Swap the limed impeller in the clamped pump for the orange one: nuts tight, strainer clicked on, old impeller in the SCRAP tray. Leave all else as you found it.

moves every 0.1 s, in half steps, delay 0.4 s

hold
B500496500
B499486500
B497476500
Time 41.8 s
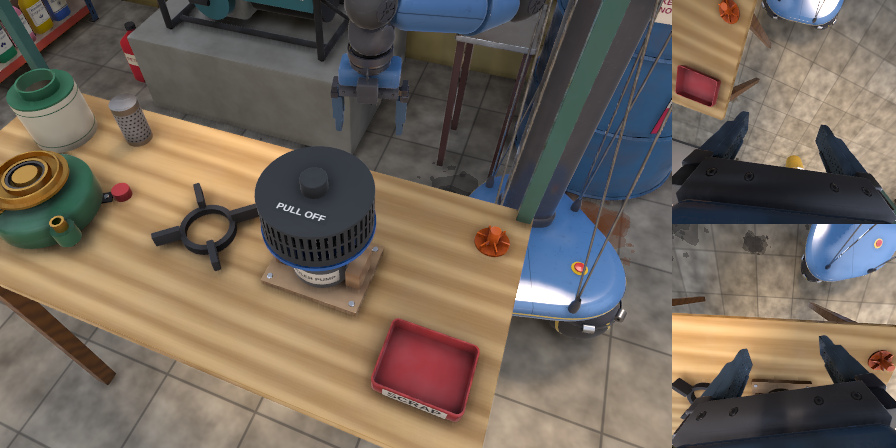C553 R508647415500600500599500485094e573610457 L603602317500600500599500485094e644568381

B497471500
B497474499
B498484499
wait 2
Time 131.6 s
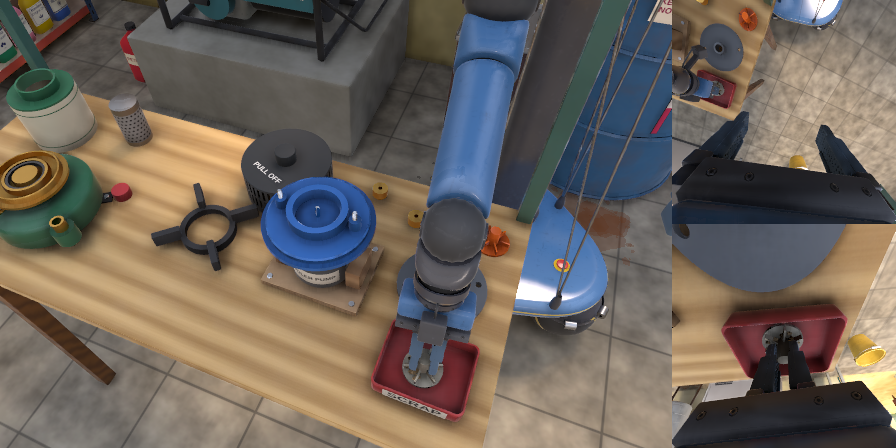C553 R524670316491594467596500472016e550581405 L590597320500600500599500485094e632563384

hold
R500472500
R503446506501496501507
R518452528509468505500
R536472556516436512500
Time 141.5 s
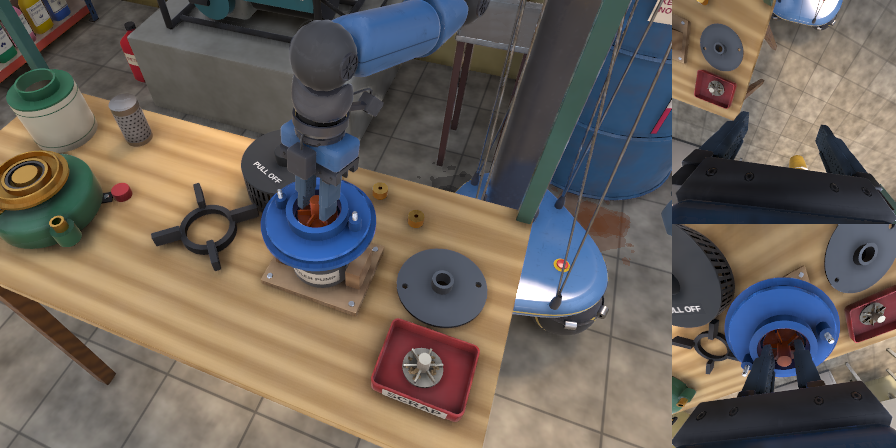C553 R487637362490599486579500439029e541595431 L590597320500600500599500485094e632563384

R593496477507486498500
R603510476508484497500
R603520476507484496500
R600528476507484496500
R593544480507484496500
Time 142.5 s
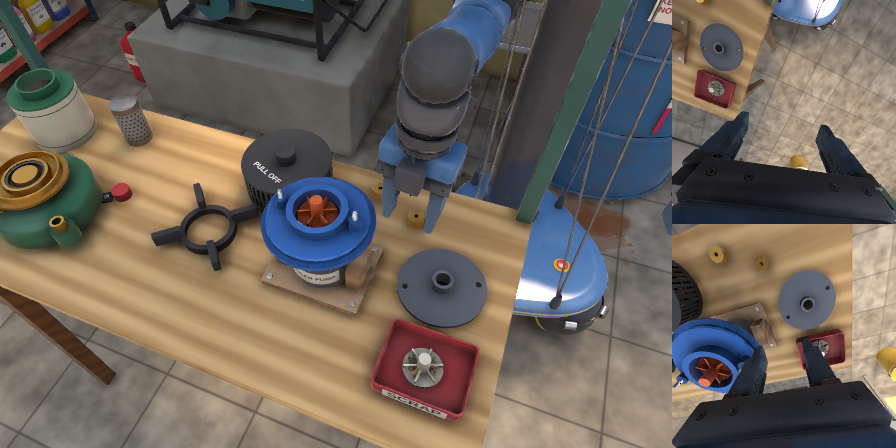C553 R522635353494600494589502455050e553597429 L590597320500600500599500485094e632563384

R511576500503488497500
R504552501501492499500
R500526500
hold
hold
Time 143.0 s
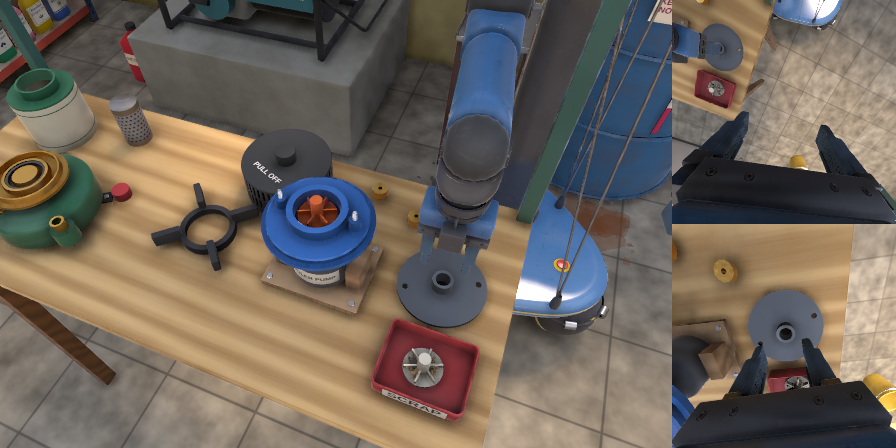C553 R535659350499600499595501469050e557598428 L590597320500600500599500485094e632563384

hold
hold
R500516503501500499500
R500530503
R500532500
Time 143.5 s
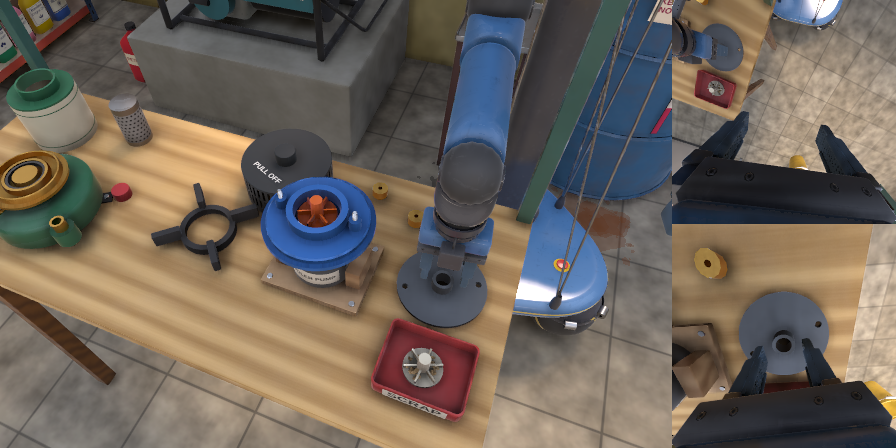C553 R535666350499600500596500473050e557597427 L590597320500600500599500485094e632563384

R501528499
R501518501
hold
hold
R500498500500500500460
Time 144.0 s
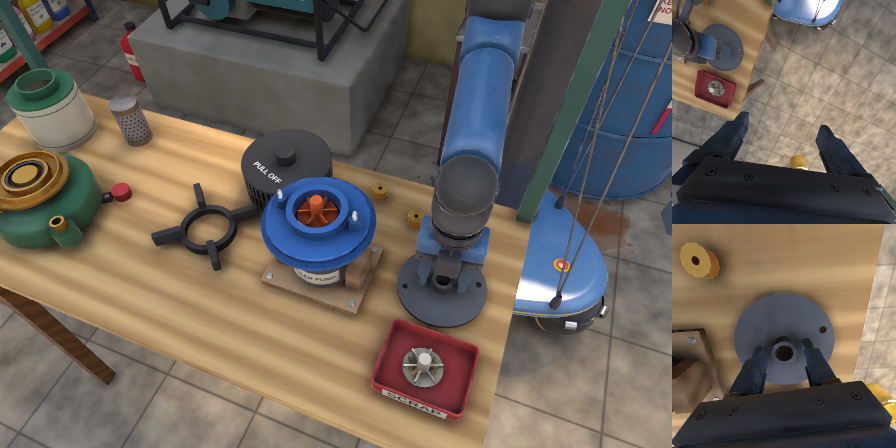C553 R535672351500600501596500473050e556596426 L590597320500600500599500485094e632563384

R500498500500500500460
R500500500500500500460
R500500500500500500460
R500500500500500500467
hold
hold
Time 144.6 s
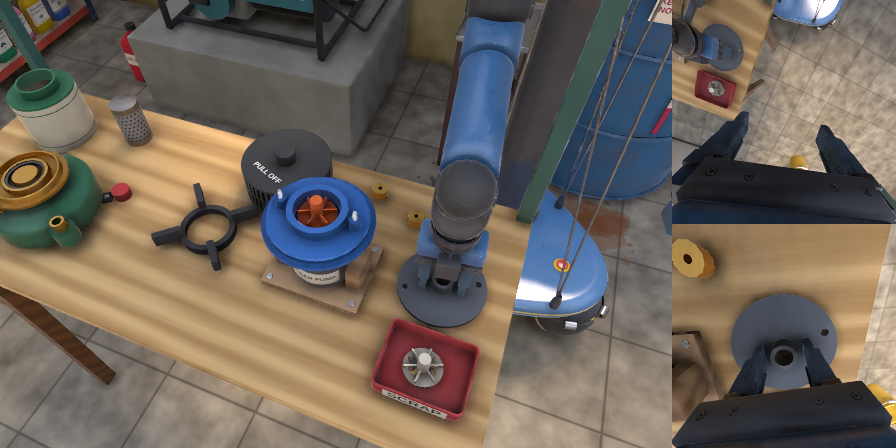C553 R535674351500600500596500473047e556596425 L590597320500600500599500485094e632563384

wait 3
R500488500
R500472500
R500446500500504500500
R499422501500508500500
R494406503500512500500
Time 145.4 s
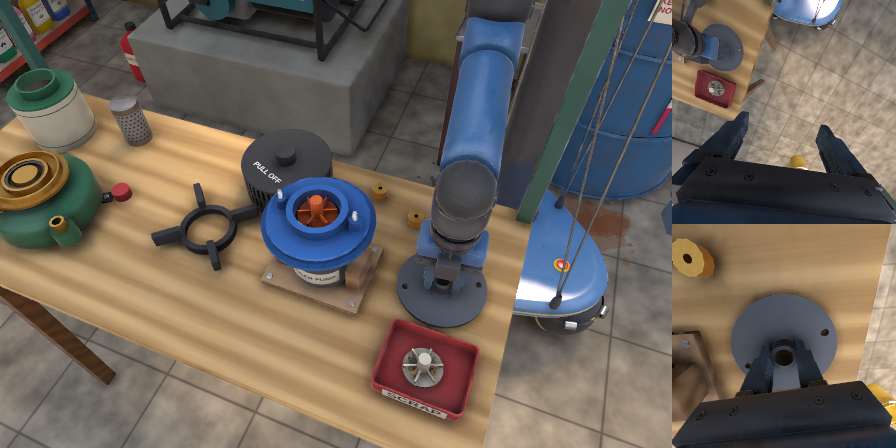C553 R535674351500600501596500473032e556596425 L590597320500600500599500485094e632563384

R487398505500514500500
R479396505500514500500
R469398507500514500500
R455404510500514500500
R442414512496514502500
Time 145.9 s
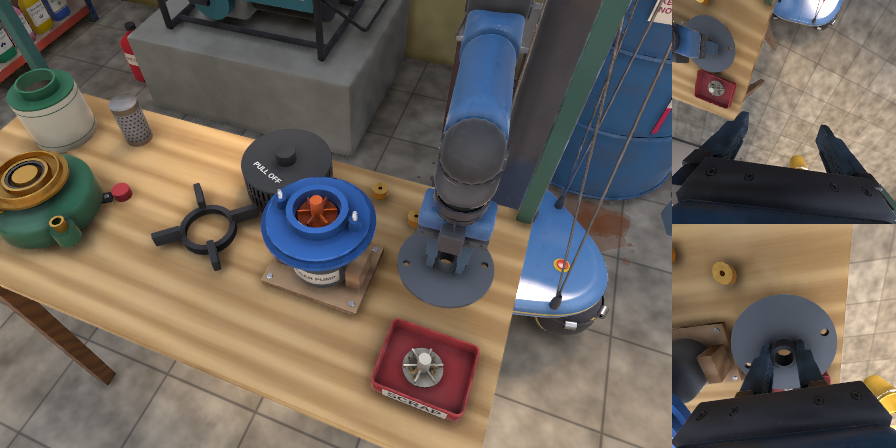C553 R535658351500600500595500468032e557597428 L590597320500600500599500485094e632563384

R424432514492514503500
R409452518490514505500
R400474524496514504500
R397488524503514500500
R399500526508514497500
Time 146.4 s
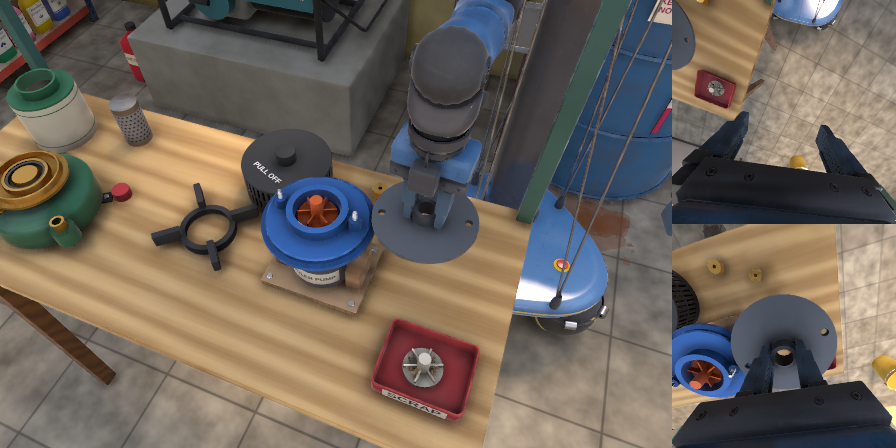C553 R523629353499600497589499454032e552596426 L590597320500600500599500485094e632563384

R407506525510514495500
R431514518507510496500
R456518511503506500500
R482512508501504501500
hold
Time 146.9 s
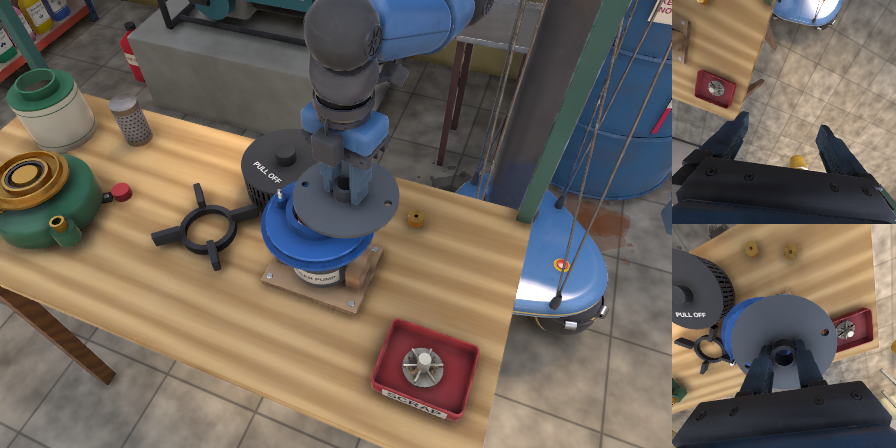C553 R495625360499600498582500443032e540592424 L590597320500600500599500485094e632563384

R503496500
hold
hold
hold
R500506500
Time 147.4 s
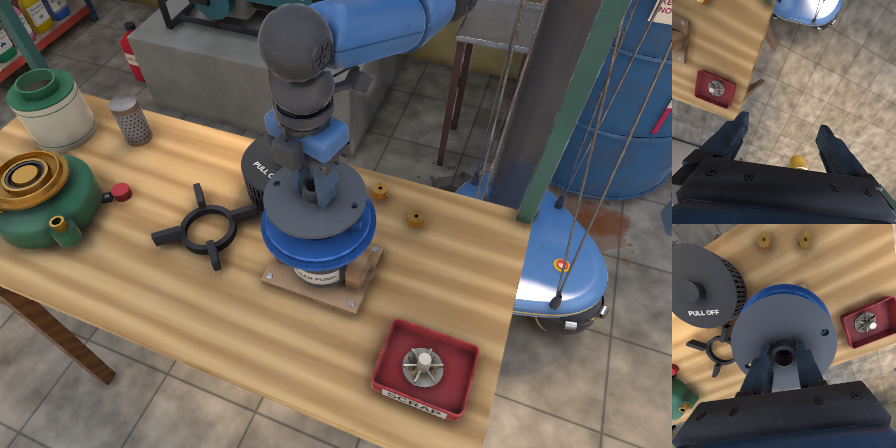C553 R487628362500600501579500439032e535589423 L590597320500600500599500485094e632563384

R500512500499502499500
R501516501
R500518503
R500520500
R500520500
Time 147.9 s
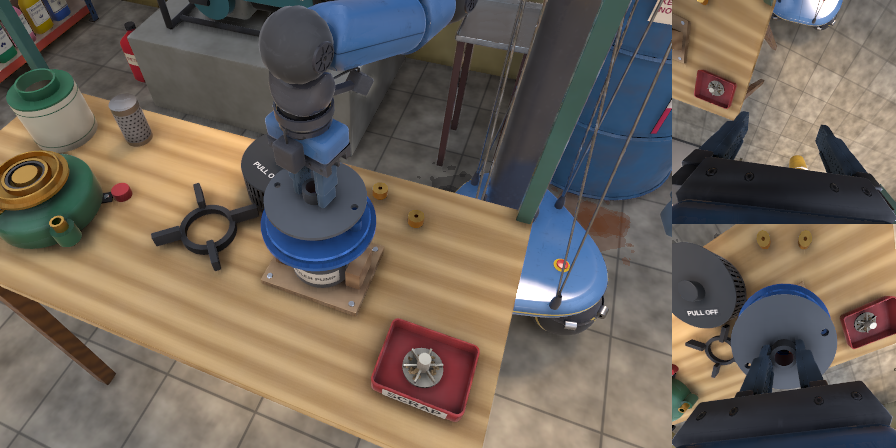C553 R487629362500600501579500439032e535589423 L590597320500600500599500485094e632563384

R500512500
hold
hold
hold
R500500500
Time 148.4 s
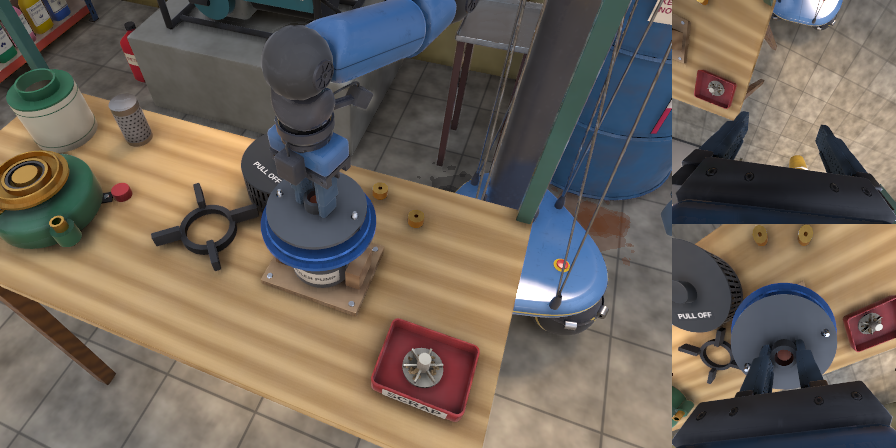C553 R487634362501600500579500438032e535589424 L590597320500600500599500485094e632563384

hold
hold
hold
R500498500
hold
hold
hold
R500500500500500500514
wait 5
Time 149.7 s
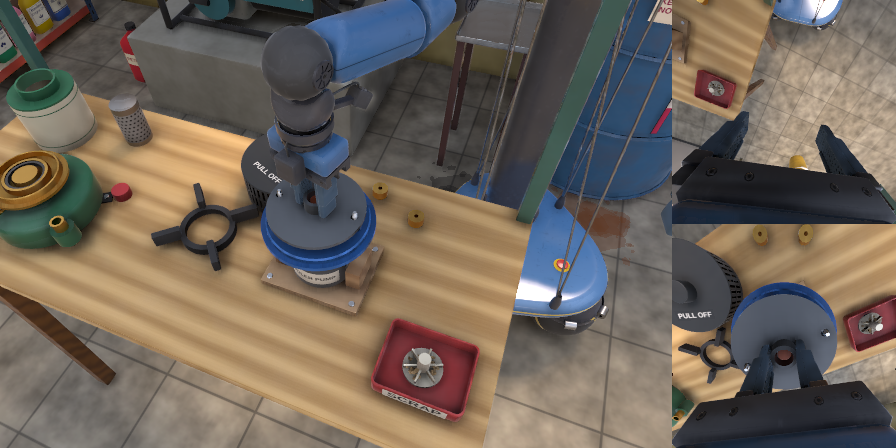C553 R487634362501600500579500438032e535589423 L590597320500600500599500485094e632563384

R501480501
R504462507499500501500
R519468529497500503497
R538490555496500504500
R550508572496502504500
R552520579494502503500
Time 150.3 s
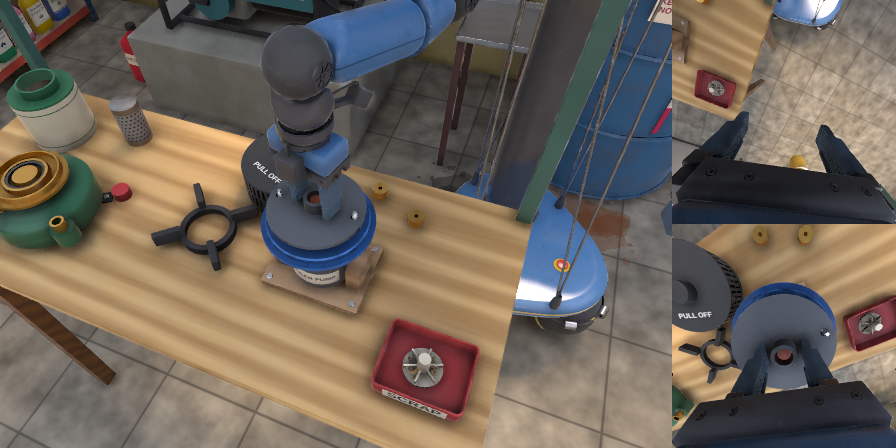C553 R487633362501600500579500438046e535589423 L590597320500600500599500485094e632563384

R552532579
R552540576503502497500
R549552571507502496500
R544562564508502494500
R537572554
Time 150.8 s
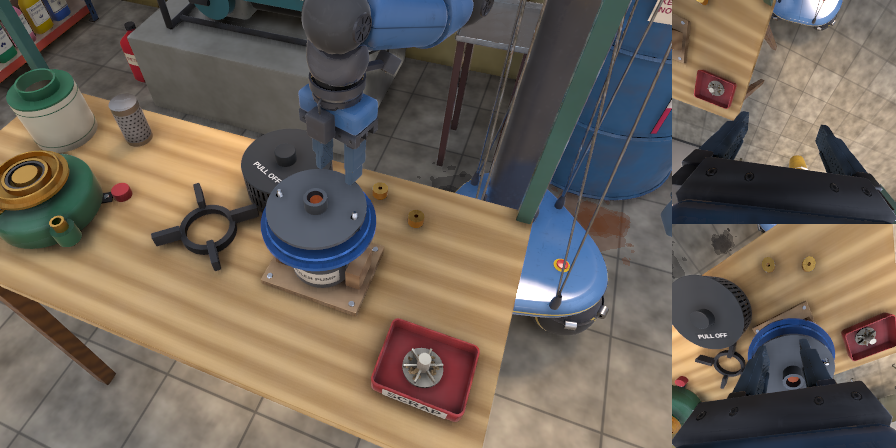C553 R497631376497600496578500438043e546599437 L590597320500600500599500485094e632563384

R530580544
R522586532
R515584522500502500500
R509568511
R503546503
